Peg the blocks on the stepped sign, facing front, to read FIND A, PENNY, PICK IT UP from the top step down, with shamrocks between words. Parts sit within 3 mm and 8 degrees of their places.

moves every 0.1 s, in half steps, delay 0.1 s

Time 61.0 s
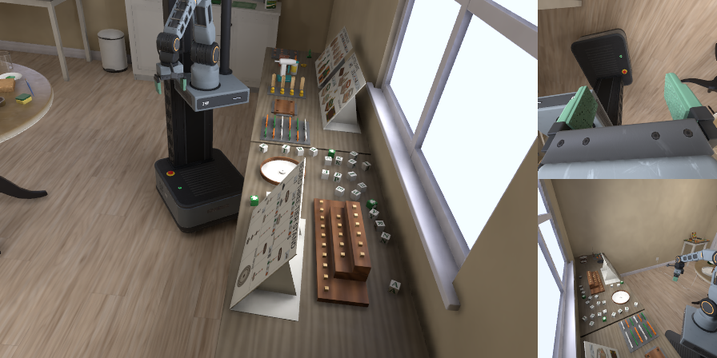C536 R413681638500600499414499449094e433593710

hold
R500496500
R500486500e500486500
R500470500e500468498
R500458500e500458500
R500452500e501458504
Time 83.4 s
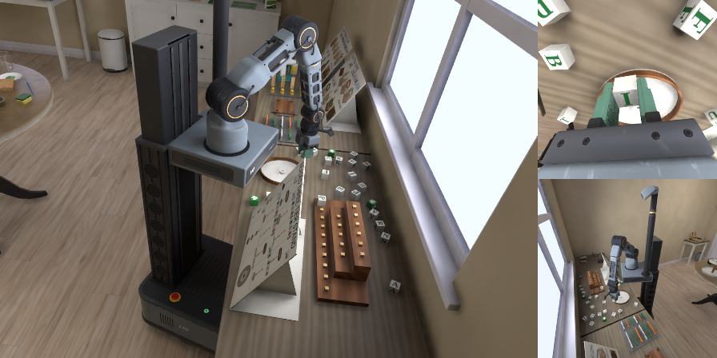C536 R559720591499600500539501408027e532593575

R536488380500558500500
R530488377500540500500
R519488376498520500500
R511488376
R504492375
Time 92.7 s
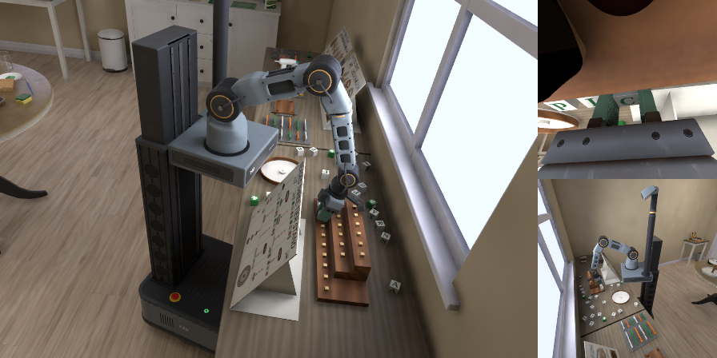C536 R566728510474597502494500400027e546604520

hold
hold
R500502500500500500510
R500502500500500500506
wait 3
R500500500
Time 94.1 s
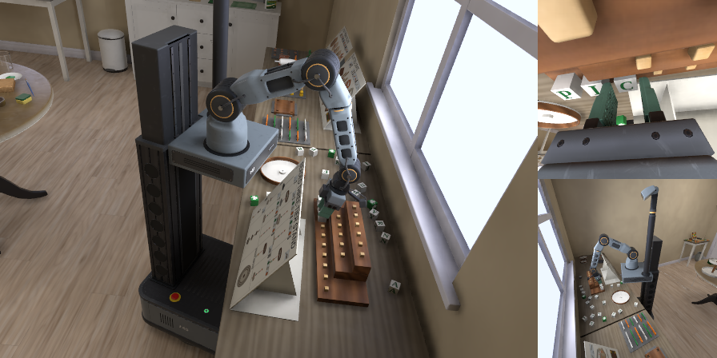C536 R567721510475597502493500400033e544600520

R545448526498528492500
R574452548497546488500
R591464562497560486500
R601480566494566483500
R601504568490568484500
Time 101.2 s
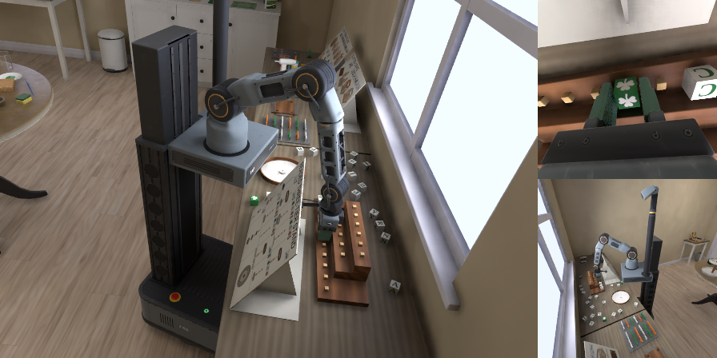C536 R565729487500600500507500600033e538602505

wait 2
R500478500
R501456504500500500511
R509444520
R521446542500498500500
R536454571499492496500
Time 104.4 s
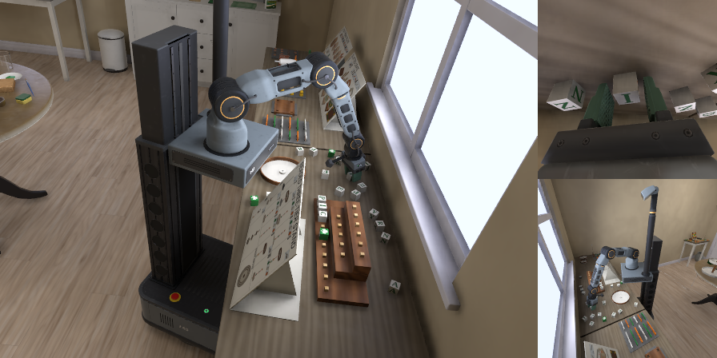C536 R609733580524597510461500592043e551616562

hold
hold
hold
hold
R496484493500498500500
R494470483
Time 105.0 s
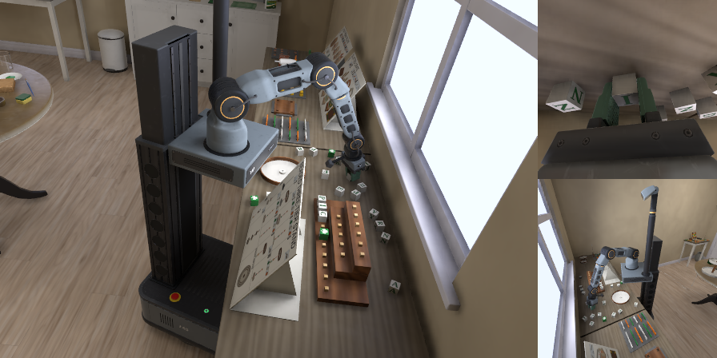C536 R610733580524597510461500592027e551617562

R484462459500490500500
R474460436500480500500
R473464432500472500500
R474470436500464502500
R475474440500456502500
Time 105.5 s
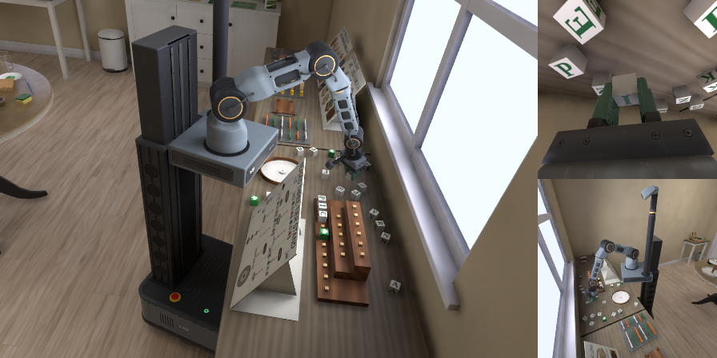C536 R604723568523596513448500586027e548605554

R474472436500446500500
R470470427500436500500
R463468418500426500500
R459468407500414500500
R454468396500408500500
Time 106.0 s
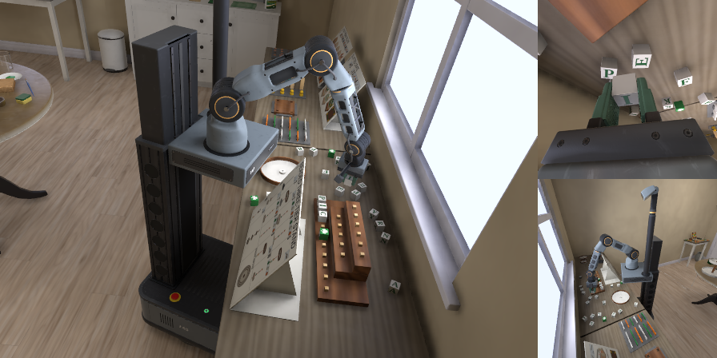C536 R595714546510597524408500538027e545596539

R452470390500406500500
R451476386500404502500
R451484384499404502500
R453490384498404500500
R452494382498404500500
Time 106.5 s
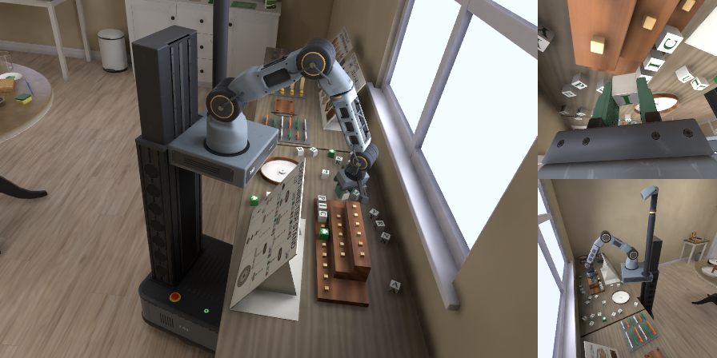C536 R581708516488596523413501451027e540593522

R452500382498404500500
R452510382498408500500
R453522386498416500500
R457542401498436500500
R465556424498456500500
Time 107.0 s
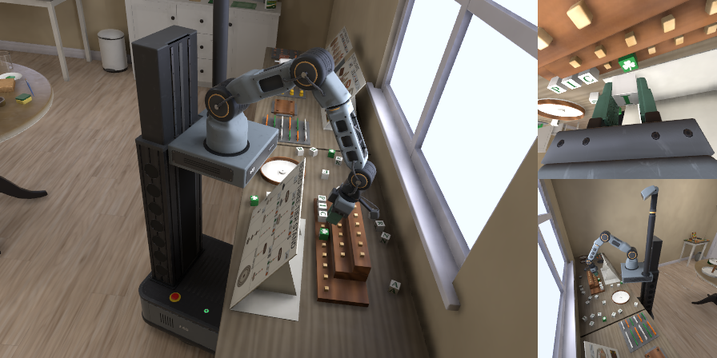C536 R568711485475597507478501403027e536595509

R477554456498476500500
R490542484498490499500
R499524496
hold
hold
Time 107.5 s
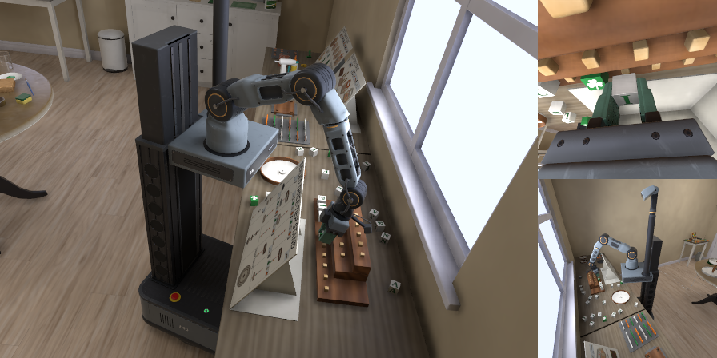C536 R563721476474597502493500400027e537603502

hold
R498510500
R498520500
R498522500500502500500
R500518500
R500516500500500500500
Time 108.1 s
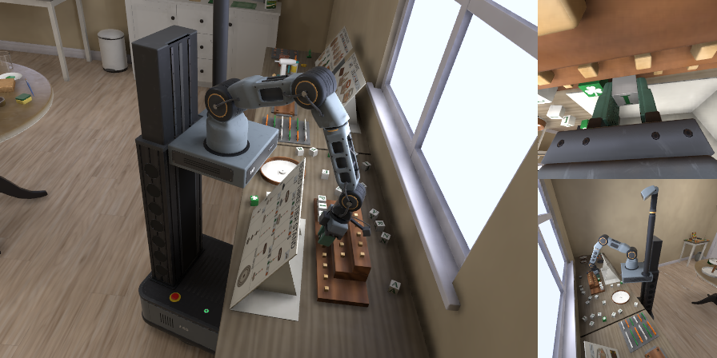C536 R563724477474597502493500400027e538606501

R500516500
R500518500
R500516500
R500508500
hold
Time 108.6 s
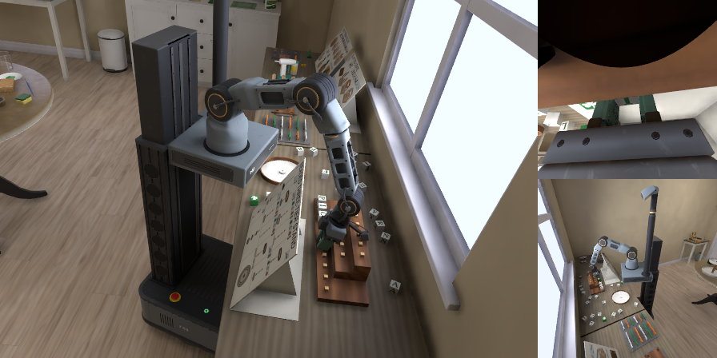C536 R563729477474597502493500400027e540609500

hold
R500502500500500500510
R500502500500500500505
hold
hold
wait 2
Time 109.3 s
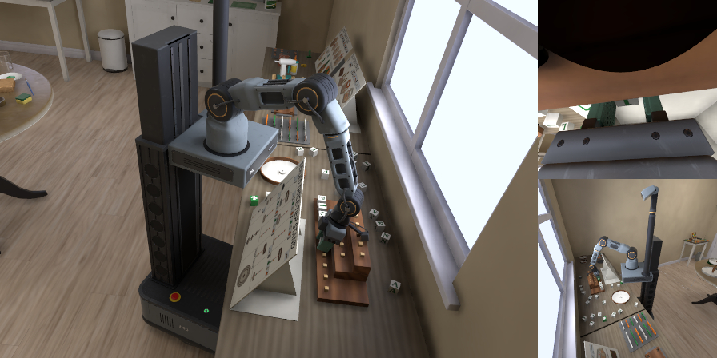C536 R563729476475597502492500400037e540609500

hold
hold
R500472500
R502446500500500500511
R505442503
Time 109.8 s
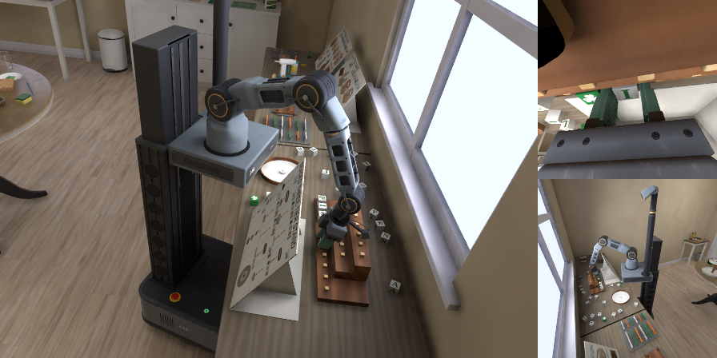C536 R563725477475597502493500400032e539607501

R508452515
R518462547500496502500
R528472582500494500500
R534480605500490500500
R534484615500486500500
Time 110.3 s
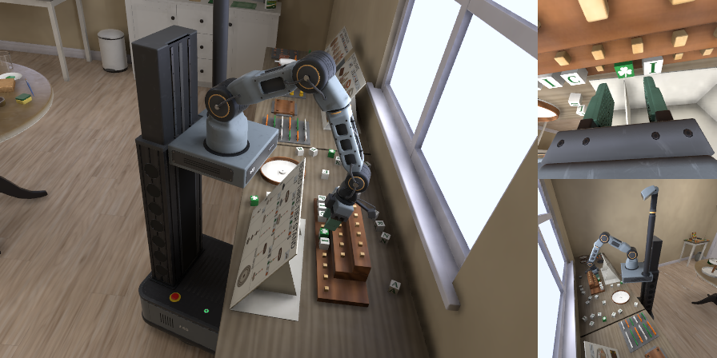C536 R568714490475597501496500400043e538597509

R535488617501482498500
R537490619501478498500
R535492619501478498500
R537492619501478498500
R535490619501476498500
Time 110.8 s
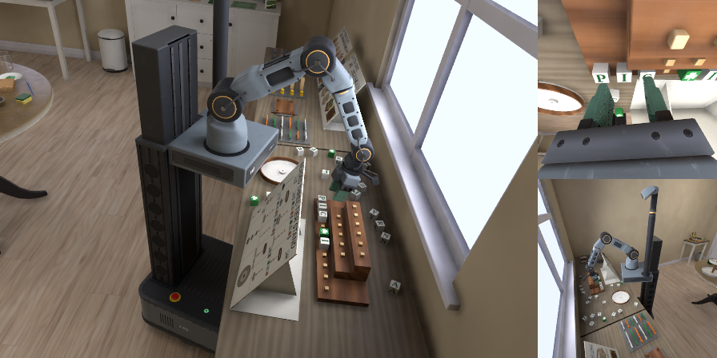C536 R578711522476597496515500401043e542594530

R532492622501476498500
R522494624501478498500
R510498623501478498500
R489500622501476498500
R467504617502476500500
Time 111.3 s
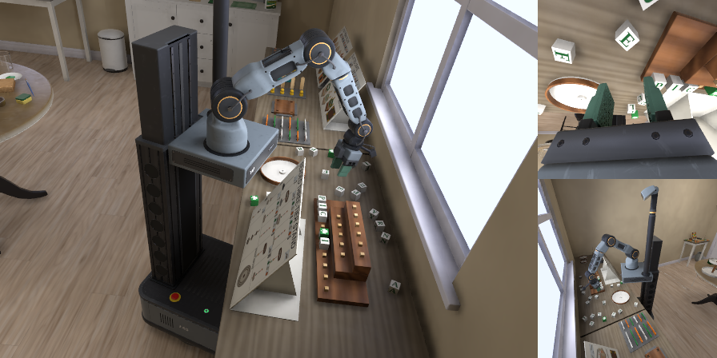C536 R584709556480598491537499407043e543595550

R446510608504478499500
R432514599503478497500
R417516588501476498500
R407518581502476500500
R401520574502476500500
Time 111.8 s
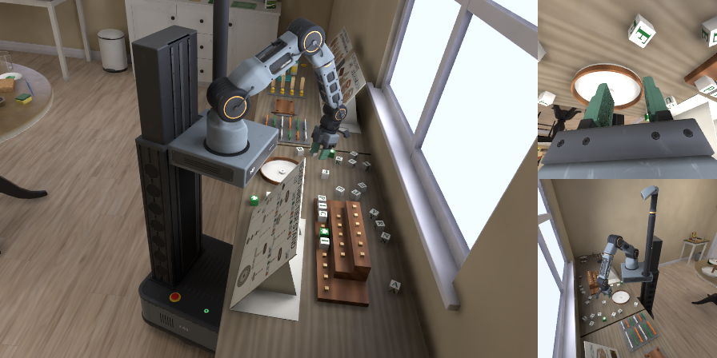C536 R566712584484598488557499418043e536593568

R400520572501478498500
R398520572503478497500
R398520572504478499500
R400520570502482501500
R400522570502484500500
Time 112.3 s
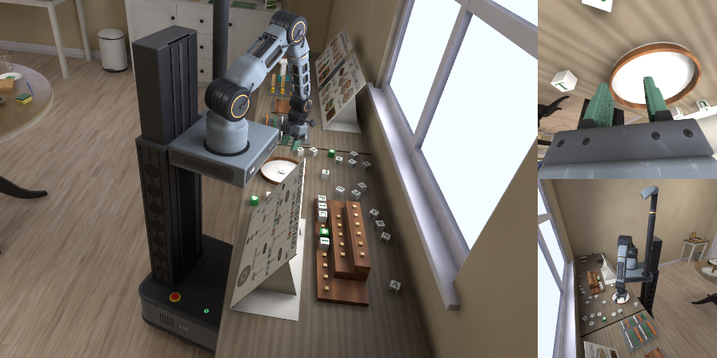C536 R539718605488598487573499431043e523592585

R406524569502488500500
R414524560
R439522544500498502500
R463520526
R482512513
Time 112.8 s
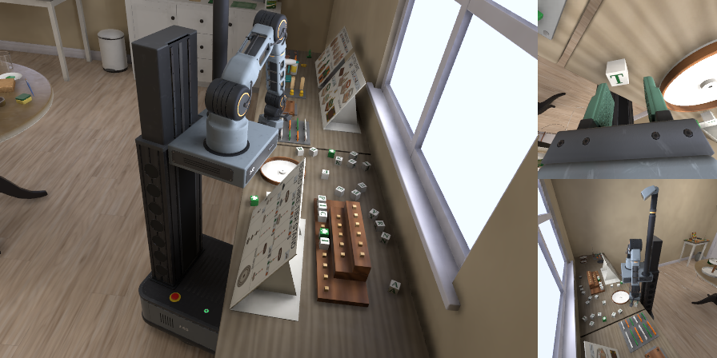C536 R517724620489598486578499437043e509596599

hold
hold
hold
R500526500500498500500
R498548500500498500475
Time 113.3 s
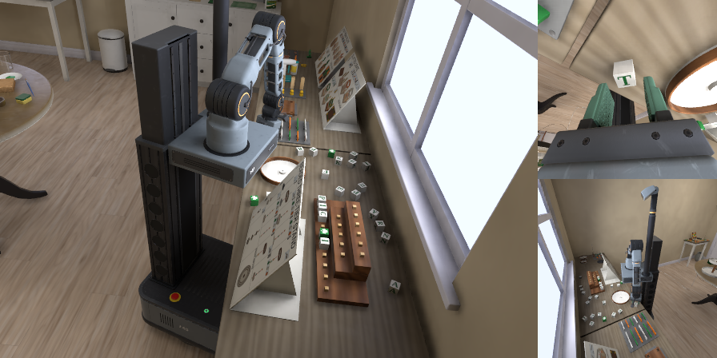C536 R516725621489598486578500437043e507598601

R498542500
R498524500
hold
R500502500
hold
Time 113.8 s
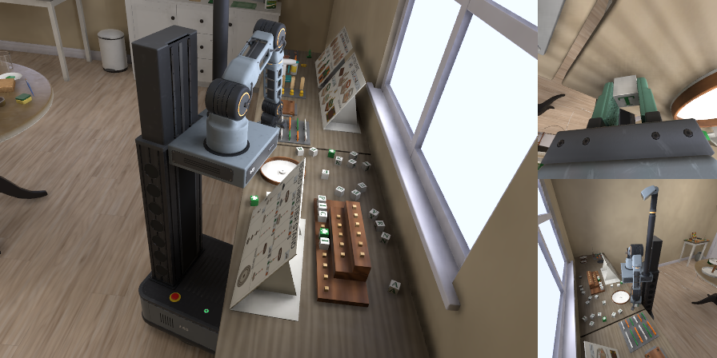C536 R515733622489598486578500438028e509605605

hold
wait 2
R501482498
R507462494
R526442479500506500500
R549428463500512500500
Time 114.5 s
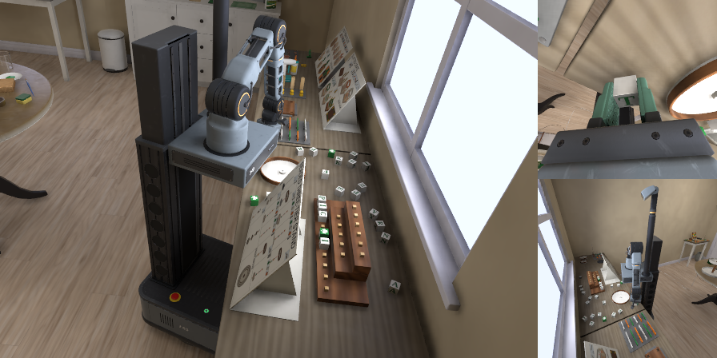C536 R517728620489598486578500437027e509601603

R572436443500520500500
R588452431500528500500
R595468425500534500500
R596478423498536499500
R598482422498538499500
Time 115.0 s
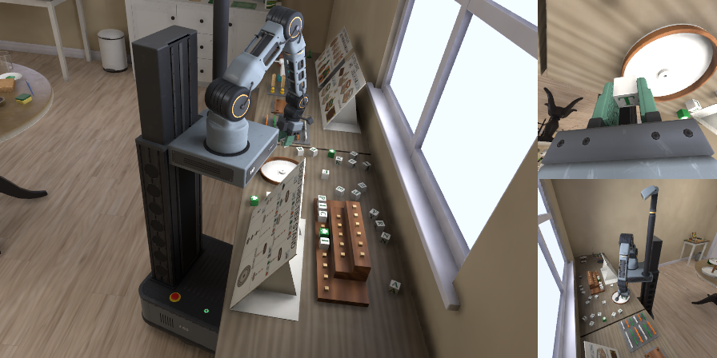C536 R538714603486599490560501420027e519589585

R600482422498538500500
R600484422500536500500
R600484422500536498500
R597486418498538499500
R594486415498538500500
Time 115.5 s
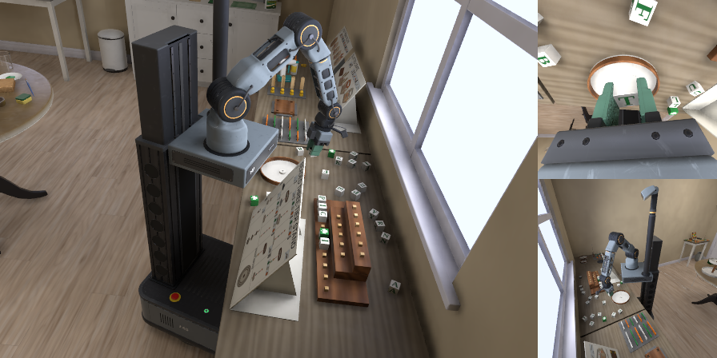C536 R565709581483598496529501404027e532588567

R584488405500538500500
R571492396500536498500
R552496386500530498500
R534500378498524500500
R513504375498514500500
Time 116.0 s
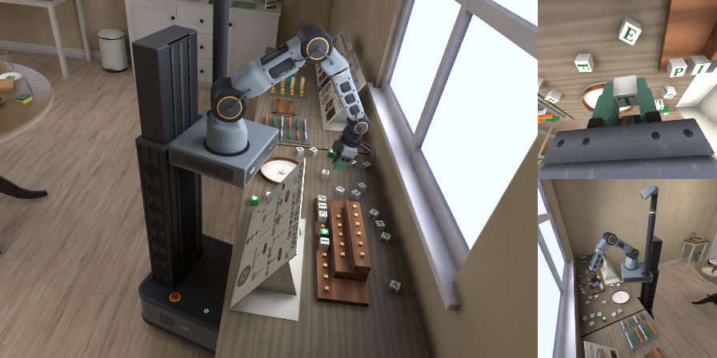C536 R584706553482598501497501400027e541591549

R496508373500506498500
R480510375
R471512375498500500500
R466514377
R466514377
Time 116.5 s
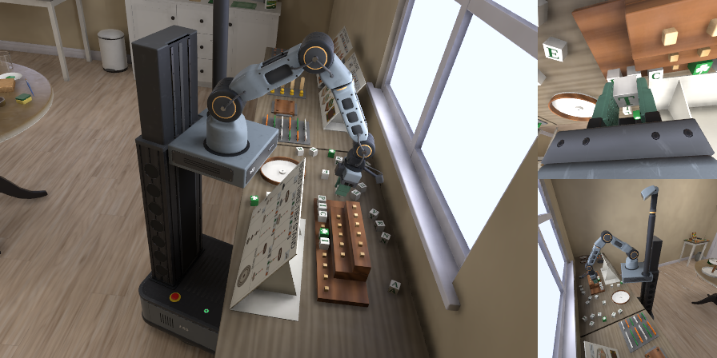C536 R580708518483598502492501400027e541591530

R466512377
R466514377
R464518377
R462522380500500500500
R466528387
